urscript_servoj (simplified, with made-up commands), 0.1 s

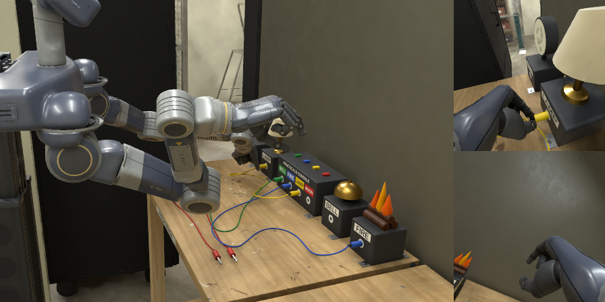R joints -8 68 43 123 5 -106 -39, 500 -320 389, 72 0 -69, 69 0 72, 15, tips 15 26 124, 15 68 125, 6 44 74, -10 40 66, -21 39 60. L joints 40 64 -77 63 15 -87 133, 641 414 44, 49 10 -87, 19 -98 0, 0, tips 13 -37 125, 16 -53 126, 6 -44 63, -10 -42 56, -22 -41 52. Torso joints 576. Base. Camera 185 -1174 676, 20 92 -33, 98 -21 2
right: servoj([-0.1420, 1.1798, 0.7527, 2.1436, 0.0793, -1.8469, -0.6823])
right: rq_move(216)
right: set_thumb([0.015, 0.026, 0.124])
right: set_index([0.015, 0.068, 0.125])
right: set_middle([0.006, 0.044, 0.074])
right: set_ring([-0.010, 0.040, 0.066])
right: set_little([-0.021, 0.039, 0.060])
left: servoj([0.6996, 1.1235, -1.3470, 1.0925, 0.2665, -1.5237, 2.3189])
left: rq_move(255)
left: set_thumb([0.013, -0.037, 0.125])
left: set_index([0.016, -0.053, 0.126])
left: set_middle([0.006, -0.044, 0.063])
left: set_ring([-0.010, -0.042, 0.056])
left: set_little([-0.022, -0.041, 0.052])
set_torso([0.576])
set_base([0.000, 0.000, 0.0000])

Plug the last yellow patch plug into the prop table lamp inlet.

right: servoj([-0.1426, 1.1786, 0.7529, 2.1414, 0.0792, -1.8442, -0.6825])
right: rq_move(217)
right: set_middle([0.006, 0.043, 0.074])
left: servoj([0.7068, 1.1183, -1.3477, 1.1061, 0.2574, -1.5121, 2.3203])
left: set_thumb([0.016, -0.053, 0.119])
left: set_index([0.019, -0.036, 0.119])
left: set_middle([0.006, -0.045, 0.062])
left: set_ring([-0.010, -0.044, 0.055])
left: set_little([-0.022, -0.042, 0.051])
set_base([0.000, 0.000, -0.0006])
